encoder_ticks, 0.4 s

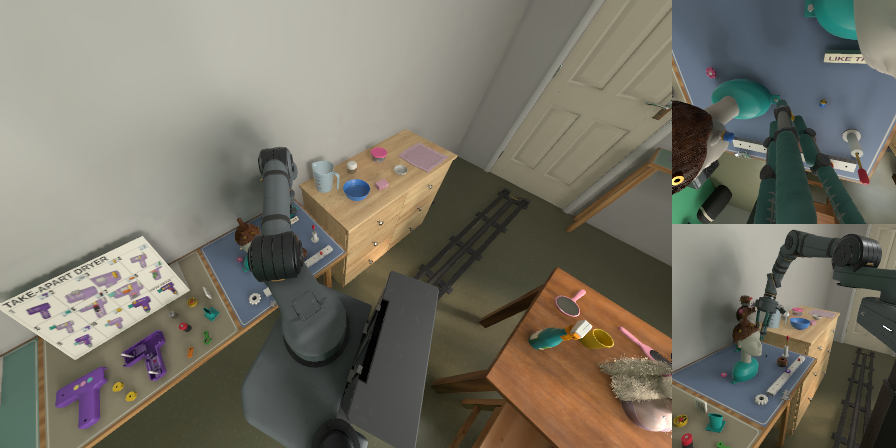R joints 32 27 75 66 6 59 -106, 477 -388 129, 16 30 -94, 29 -93 -25, 26. Torso joints 913. Base. Camera -31 100 979, 24 -56 -79, -92 -39 0
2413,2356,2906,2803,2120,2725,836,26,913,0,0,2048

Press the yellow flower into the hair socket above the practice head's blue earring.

2564,2268,2890,2773,2157,3128,566,0,912,0,0,2048
